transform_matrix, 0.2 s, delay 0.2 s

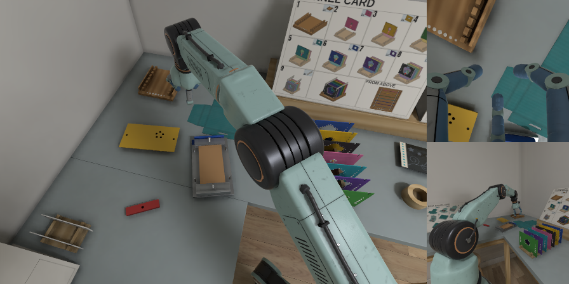R 676 -279 82, 26 -18 -95, -89 -41 -17, 49, tips 0 -32 147, 28 16 146, -28 16 146. Base. Camera 232 96 638, 37 -42 -83, -75 -66 0
matrix: 0.364 -0.895 0.259 0.676 -0.893 -0.414 -0.176 -0.279 0.264 -0.168 -0.950 0.082; gripper: 0.049; thumb: 0.000 -0.032 0.147; index: 0.028 0.016 0.146; middle: -0.028 0.016 0.146
base: 0.000 0.000 0.000

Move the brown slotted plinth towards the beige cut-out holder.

matrix: 0.364 -0.894 0.260 0.676 -0.893 -0.415 -0.176 -0.278 0.265 -0.168 -0.950 0.083; index: 0.028 0.016 0.147; middle: -0.028 0.016 0.147
base: 0.060 -0.047 0.071
